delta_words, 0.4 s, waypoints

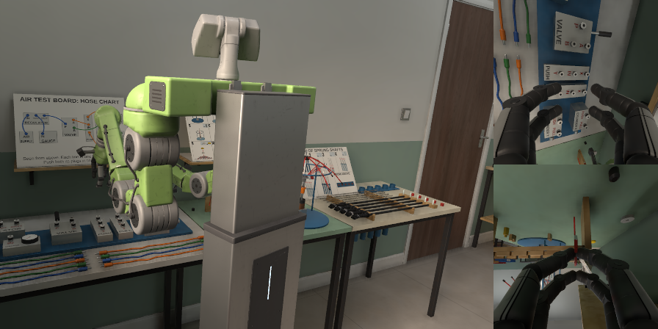R -165 505 1712, 74 51 44, -51 0 86, 0, tips 18 -6 146, 18 8 147, -18 6 145, -18 -5 145. L -499 394 1342, -21 93 31, -53 -37 76, 40, tips 18 28 147, 18 -28 146, -18 -28 147, -18 28 146. Base. Camera 639, 2 22 98, 100 -7 0

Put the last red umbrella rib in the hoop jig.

R right 50 up 17 near 78 tipaway 1 open 1t500515492i500475487m500480489r500520489 L right 0t500500500i500500500m500500500r500500500 B500500500
